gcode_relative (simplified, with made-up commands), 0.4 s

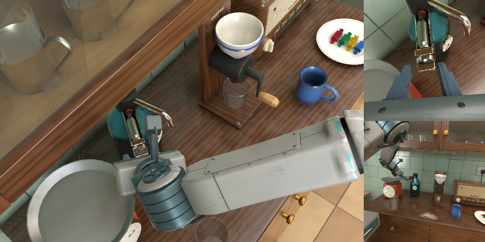R 173 547 1086, 30 65 -70, 81 -56 -17, 40. Camera -23 233 1742, 39 39 -84, 63 -78 -7

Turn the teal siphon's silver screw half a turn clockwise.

G91 G1 X0.2 Y0.3 Z0.3 A-4.3 B-5.8 C0.1 S0.0
